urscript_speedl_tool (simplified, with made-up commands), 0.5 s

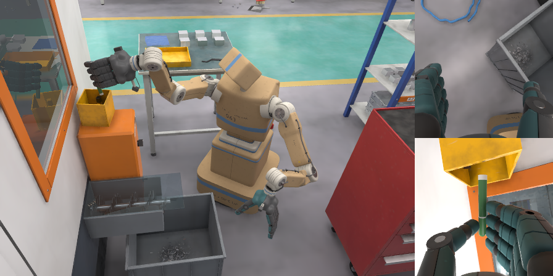R -436 703 1194, -93 33 14, -20 -17 -97, 12, tips 0 -23 180, 43 15 183, 14 15 183, -14 15 183, -43 15 183. L 295 1351 933, -24 95 -21, -88 -11 47, 156, tips 0 97 180, 43 -93 183, 14 -93 183, -14 -93 183, -43 -93 183. Camera 1884, 3 66 75, 100 -4 0

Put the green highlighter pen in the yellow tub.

right: speedl(in_tool([0.101, -0.017, 0.073, 0.17, 0.17, 0.01]), a=5)
right: rq_move(255)
right: set_thumb([0.000, 0.000, 0.000])
right: set_index([0.000, 0.000, 0.000])
right: set_middle([0.000, 0.000, 0.000])
right: set_ring([0.000, 0.000, 0.000])
right: set_little([0.000, 0.000, 0.000])
left: speedl(in_tool([0.000, 0.000, 0.000, 0.00, 0.00, 0.00]), a=5)
left: rq_move(0)
left: set_thumb([0.000, 0.000, 0.000])
left: set_index([0.000, 0.000, 0.000])
left: set_middle([0.000, 0.000, 0.000])
left: set_ring([0.000, 0.000, 0.000])
left: set_little([0.000, 0.000, 0.000])
